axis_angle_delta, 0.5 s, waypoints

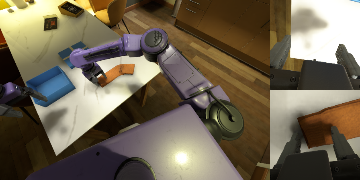R 519 51 778, 3 -13 -99, 32 -94 13, 64. L 399 339 912, 0 0 -100, 33 -94 0, 94. Base. Head -23 63. Camera 109 -24 1314, 42 -18 -89, -39 -92 0

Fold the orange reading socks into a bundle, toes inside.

right position: 0.0 0.0 -1.4; rotation: 0.64 -0.76 0.07 0.3
left position: 0.0 0.0 0.0
base: 0.0 0.0 0.0
